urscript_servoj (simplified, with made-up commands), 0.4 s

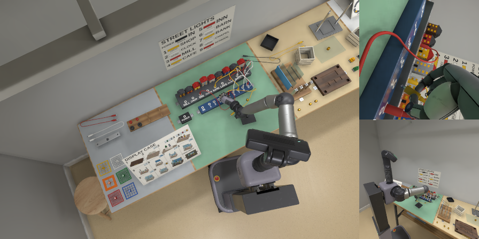R joints 92 19 38 99 -22 57 -100, 563 2 62, 83 -19 -53, 34 92 20, 2, tips 16 28 91, 15 46 93, 5 38 52, -9 36 47. Torso joints 819. Base. Camera -15 272 1687, 28 3 -96, -20 -98 -9
servoj([1.5989, 0.3345, 0.6661, 1.7274, -0.3879, 0.9877, -1.7484])
rq_move(250)
set_thumb([0.016, 0.028, 0.091])
set_index([0.015, 0.046, 0.093])
set_middle([0.005, 0.038, 0.052])
set_ring([-0.009, 0.036, 0.047])
set_torso([0.819])
set_base([0.000, 0.000, 0.0000])

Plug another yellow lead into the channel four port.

servoj([1.5586, 0.3142, 0.6578, 1.6853, -0.4095, 1.0034, -1.7377])
rq_move(255)
set_thumb([0.018, 0.040, 0.085])
set_index([0.018, 0.035, 0.086])
set_base([0.000, 0.000, -0.0004])
